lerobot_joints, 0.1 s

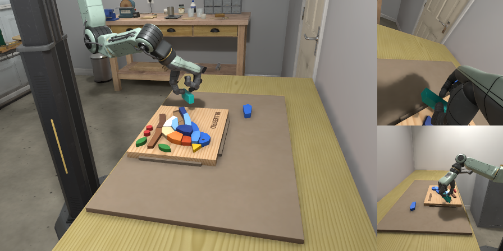R joints 50 1 103 37 -89 -65, 447 -234 95, 4 2 -100, 94 33 4, 6, tips 22 37 129, 24 71 131, 8 54 76, -13 51 68. Torso joints 823. Base. Camera 390 -1269 509, 5 88 -47, 100 -7 -4
{"j1.pos": 50.2, "j2.pos": 1.4, "j3.pos": 102.7, "j4.pos": 36.8, "j5.pos": -88.8, "j6.pos": -65.3, "grip.pos": 6, "thumb_x.pos": 22.4, "thumb_y.pos": 37.3, "thumb_z.pos": 128.6, "index_x.pos": 24.1, "index_y.pos": 71.3, "index_z.pos": 130.6, "middle_x.pos": 7.8, "middle_y.pos": 54.4, "middle_z.pos": 75.8, "ring_x.pos": -13.4, "ring_y.pos": 51.4, "ring_z.pos": 67.6, "t1.pos": 823.1, "forward.pos": 0.0, "left.pos": 0.0, "turn_left.pos": 0.0}

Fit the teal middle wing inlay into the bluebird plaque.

{"j1.pos": 55.1, "j2.pos": 3.7, "j3.pos": 100.1, "j4.pos": 36.0, "j5.pos": -87.5, "j6.pos": -64.4, "grip.pos": 0, "thumb_x.pos": 23.2, "thumb_y.pos": 44.3, "thumb_z.pos": 125.6, "index_x.pos": 25.1, "index_y.pos": 65.3, "index_z.pos": 127.6, "middle_x.pos": 7.8, "middle_y.pos": 53.6, "middle_z.pos": 76.3, "ring_x.pos": -13.4, "ring_y.pos": 50.6, "ring_z.pos": 68.0, "t1.pos": 823.2, "forward.pos": 0.1, "left.pos": 0.0, "turn_left.pos": 0.0}
